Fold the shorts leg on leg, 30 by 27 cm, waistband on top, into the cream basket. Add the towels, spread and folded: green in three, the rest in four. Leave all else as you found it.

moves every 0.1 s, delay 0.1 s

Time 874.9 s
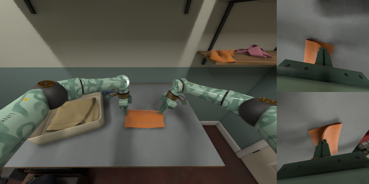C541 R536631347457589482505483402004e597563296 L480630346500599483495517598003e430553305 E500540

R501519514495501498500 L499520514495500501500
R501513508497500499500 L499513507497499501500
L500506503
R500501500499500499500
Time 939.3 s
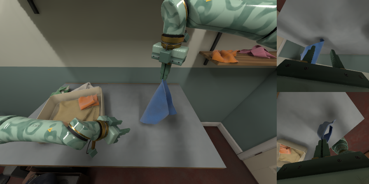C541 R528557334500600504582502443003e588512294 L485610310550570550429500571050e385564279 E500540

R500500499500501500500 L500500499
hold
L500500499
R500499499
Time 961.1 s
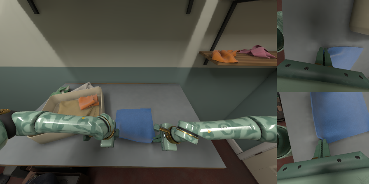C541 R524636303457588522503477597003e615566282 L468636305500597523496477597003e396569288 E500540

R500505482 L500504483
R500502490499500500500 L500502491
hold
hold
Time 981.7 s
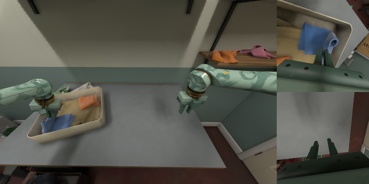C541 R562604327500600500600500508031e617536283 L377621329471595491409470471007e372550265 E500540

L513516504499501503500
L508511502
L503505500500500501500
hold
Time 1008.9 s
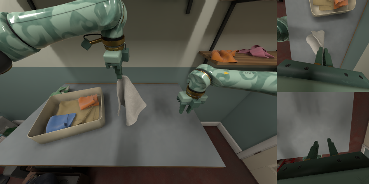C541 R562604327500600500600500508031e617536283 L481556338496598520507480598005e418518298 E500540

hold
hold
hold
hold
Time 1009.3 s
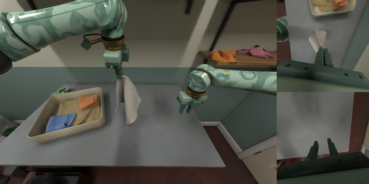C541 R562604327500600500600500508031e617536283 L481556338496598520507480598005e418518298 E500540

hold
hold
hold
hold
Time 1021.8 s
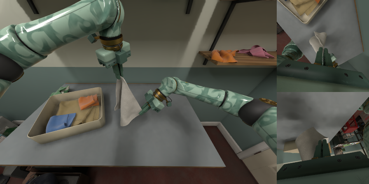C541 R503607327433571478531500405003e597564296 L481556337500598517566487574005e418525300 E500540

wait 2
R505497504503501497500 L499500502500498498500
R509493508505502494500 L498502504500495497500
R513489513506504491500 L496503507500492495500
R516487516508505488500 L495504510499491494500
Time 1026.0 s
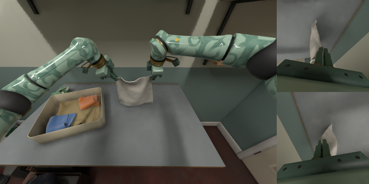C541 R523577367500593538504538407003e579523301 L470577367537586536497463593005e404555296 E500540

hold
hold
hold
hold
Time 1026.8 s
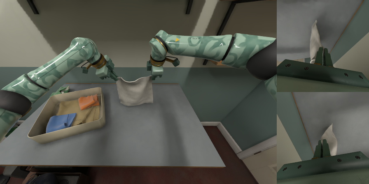C541 R523577367500593538504538407003e579523301 L470577367537586536497463593005e404555296 E500540

hold
hold
R503508500 L500506500500499500500
R507517501 L499513501500499501500
R508524501 L499520501500499502500
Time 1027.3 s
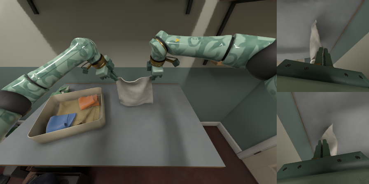C541 R523578367500593538504538407003e580524301 L470578367537586536496463593005e404556296 E500540

R507526499 L499524498500498503500
R504525489 L500523489500498504500
R502522480500500500500 L500522479500498504500
R501520473 L500520471500498504500
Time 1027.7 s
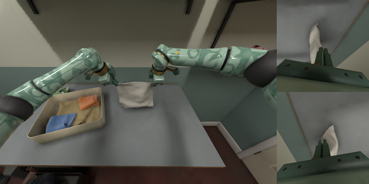C541 R526589365500593538504538408003e583529301 L470588365533587536496463593005e403560294 E500540

R500521469 L501520467500499504500
R500521471499500500500 L501521469499499503500
R501522474498500500500 L500523472498499503500
R500523475 L500523474498499502500
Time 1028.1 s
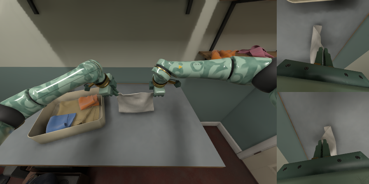C541 R526598354500593538504538407003e589533301 L470597353527589537496462593005e397564290 E500540

R500523474499501500500 L500522475498499502500
R500522474499500500500 L500523474498500502500
R500522475498500500500 L500523474499500502500
R500523475 L500523474499499502500
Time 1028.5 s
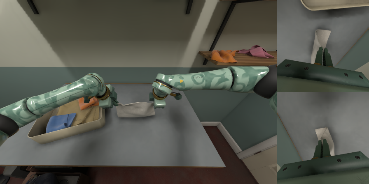C541 R526608343500593536504536407003e592537300 L470607341524590535496465593005e394568286 E500540

R500523475499500500500e502509500 L500523474498499503500
R500522475498500500500 L500523474497499502500
R500522474497500500500 L500523475497500502500
R500523474497500500500 L500524475497500502500
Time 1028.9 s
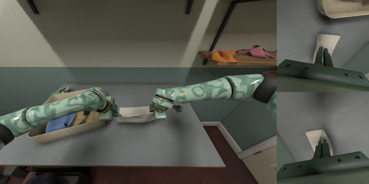C541 R526617333500594534504534406003e593542300 L470616331521592534496466594005e392573282 E500540

R500523475497500500500 L500524474497499501500
R500522475497500500500 L500523474497499501500
R500521473497500500500 L500522473497500502500
R500519471496500500500e499511500 L500520471496500501500
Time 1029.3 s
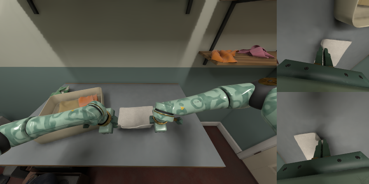C541 R526628321500596530504530405003e593548300 L470628319519594530496471595005e391578279 E500540

R500517470495501500500e498510500 L501518470495500500500
R500515468494501500500e500512499 L501515468494500500500
R500512468495500500500e501515498 L500512468495500501500
R501508475497500500500e502515497 L500508475
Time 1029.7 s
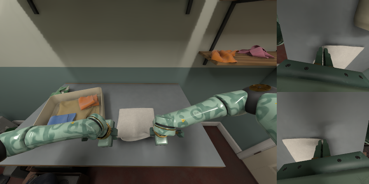C541 R526636308500597523503523403003e592554300 L470636306518596523496477597005e390582275 E500540

R501504483e502512497 L500504484499500500500
R500502491 L500501492
L500500497
hold
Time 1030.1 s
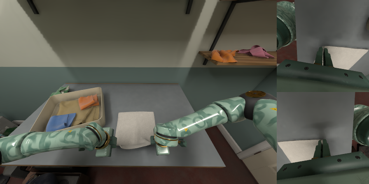C541 R526638300500598521503521402003e593559299 L470638298517596521496479598005e389583273 E500540

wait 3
L500500500
hold
L499500500
hold
hold
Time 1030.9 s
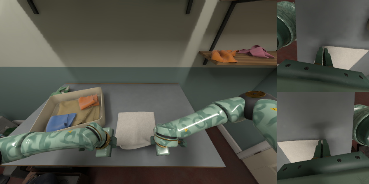C541 R526638300500598521503521402003e593559299 L470638298517596521496479598005e389583272 E500540

R500492503499500500500 L500492503499500500500
R500484508 L500484506
R500478513498500500500 L500478511498500500500
R499475517497500500500 L500476516497500500500
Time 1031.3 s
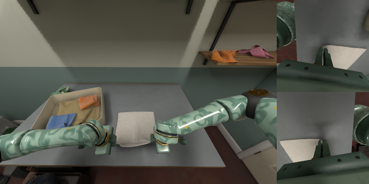C541 R526635302500598520503520402003e594556299 L470635300517596520496480598005e389581274 E500540

R500476521496500500500 L499476520496500500500
R500479524495500500500 L499479522495500500500
R500481527494500500500 L500481526494500500500
R500483530494500500500 L500484528494500500500
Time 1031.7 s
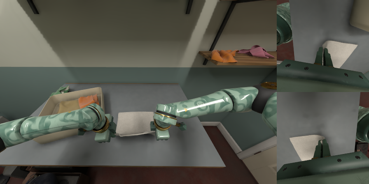C541 R526626309500599515504515401003e595550299 L470626307517597516496485599005e390574280 E500540

R500488530493500500500 L500489529494500500500
R500494530493500500500 L500494530493500500500
R499501531493500500500 L500501530492500500500
R499507531493500500500 L499506530492500500500
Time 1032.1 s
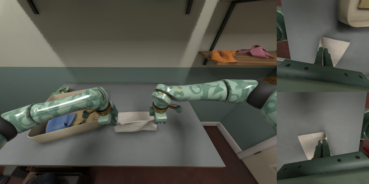C541 R526620322500600505504505400003e592547300 L470621319517598506496494600005e395570286 E500540

R500511530493501501500 L499511529493500499500
R500513529493501501500 L500514528493500499500
R500516526492500500500 L500517526492500500500
R500519524492500499500 L499519524493500500500
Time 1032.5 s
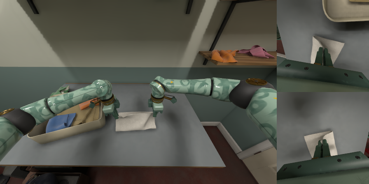C541 R526625337499600492503492400003e584550303 L469625334518598492497509600005e403571292 E500540

R500523522493500499500 L499523521493500500500
R500524519494500500500 L499525518493500501500
R501520513495500500500 L500520513495500501500
R501513507497500500500 L500514507497500500500
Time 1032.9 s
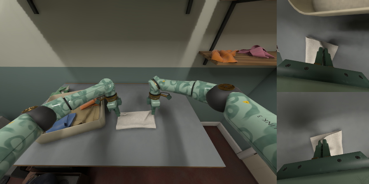C541 R526634347500598479504479402003e569557305 L469634344518596479497521598005e416574296 E500540

R500506502 L499507502
R500502500500500499500
hold
hold
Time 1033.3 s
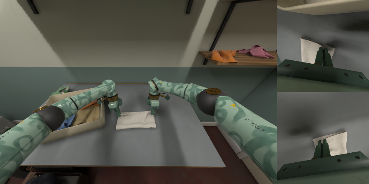C541 R526638349500597476504476403003e564561305 L469638346518596477497524597005e421575297 E500540

R500499499499500500523 L500500499500500501521
hold
hold
hold
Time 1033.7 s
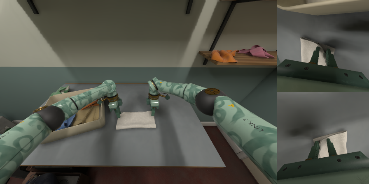C541 R526638349500597476504476403026e563561305 L469638345517596477497524597022e421575297 E500540

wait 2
R501499501501500500500 L500499501500499500500
R503495506503499500500 L499495507502497501500
R507489511504498500500 L498489513505495502500
R514480508505497501500 L500481510506492504500
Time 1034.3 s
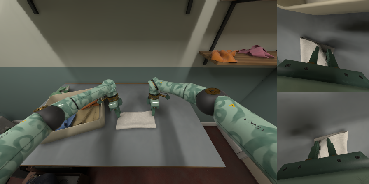C541 R526637350500597477504477403026e564560305 L469637347517596478495523597026e421574298 E500540

R520474502507494501500 L502476504506488506500
R524473499507492501500 L505477500506486507500
R524477497505491501500 L506481499505486506500
R524481495504488501500 L508486499503485505500
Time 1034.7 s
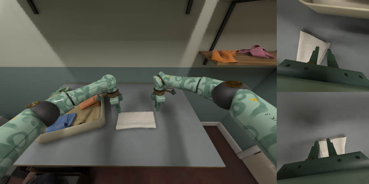C541 R534627352500599487513487402026e576552305 L469629350512599490477513597026e418569299 E500540

R524483493503486501500 L511489498501484504500
R525484491502485501500 L515490496501484503500
R525485490501484501500 L518491495501484503500
R524487488501485501500 L520491495501484503500
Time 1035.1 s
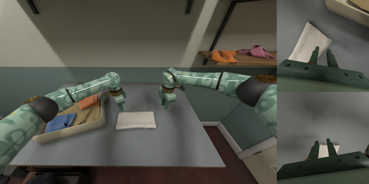C541 R545620349501600493532493406026e590546301 L474624349507600496454507589026e418565300 E500540

R524488488502485501500 L521493494500484503500
R524488487502485500500 L522494494500484502500
R524489487502485500500 L522495494501483503500
R523490487502485501500 L522496493501483503500
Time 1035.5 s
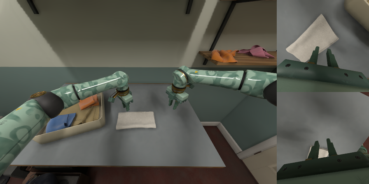C541 R554615345500600496551496414026e602541295 L482621347504600498436504577026e424562302 E500540

R523490487501485501500 L522497494501484503500
R522491488501484500500 L521498495501485502500
R521491489501484500500e516490485 L521499495501486501500
R520491489500484500500 L521501495501487501500
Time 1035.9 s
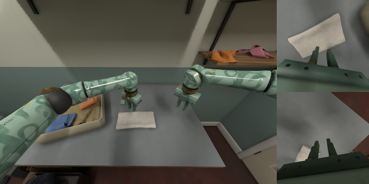C541 R565610339500600500572500431026e612538288 L493619344499600500417499556026e432559304 E500540

R520491489499484500500 L521502495501487501500
R519492488499483500500 L522502495501487500500
R519493488500483500500 L522502495501487500500
R519492488500484500500 L522503496501488501500
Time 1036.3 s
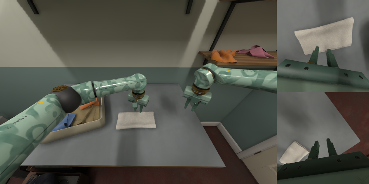C541 R574607335500600499587500451026e619535281 L502621343498600501408497538026e441558305 E500540

R519492488500484500500 L523504496501488501500
R518493489500484500500 L523505495501487501500
R517494489499484500500 L523506495502487501500
R517495489499483499500 L523506496502487501500
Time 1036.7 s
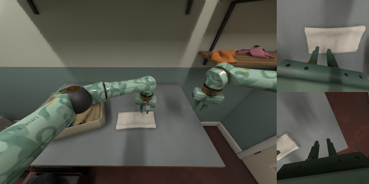C541 R582604330499600500597501474026e625534273 L512623341496600502402495520026e451558304 E500540

R516495489500484499500 L522507496501488500500
R512496491500488500500 L518506497501491500500
R508497494500492500500 L512504498501494500500
L505502498
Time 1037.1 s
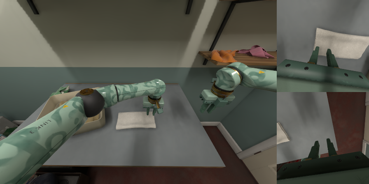C541 R589602326500600500600500497026e629533267 L521625340494600503400494502026e462559302 E500540

R500500499500499500500 L501501499500499500500
hold
R500499499
L500500500500500500518
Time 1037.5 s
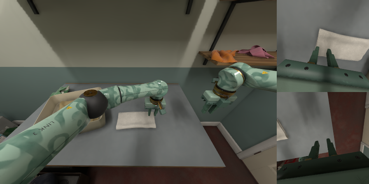C541 R590602325500600500600500500026e629533266 L523626339494600503400494499026e464560301 E500540

L502504501
L504510501
L505517501501501501500
L504522502
